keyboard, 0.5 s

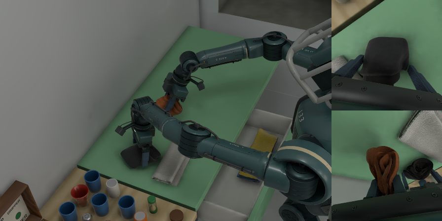R -109 1299 1397, -47 87 -14, 29 1 -96, 24. L -205 1365 1245, -16 98 -6, -30 1 95, 110. Base. Camera 2174, -6 68 73, 100 8 0

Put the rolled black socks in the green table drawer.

R> x2 L> a1 f9
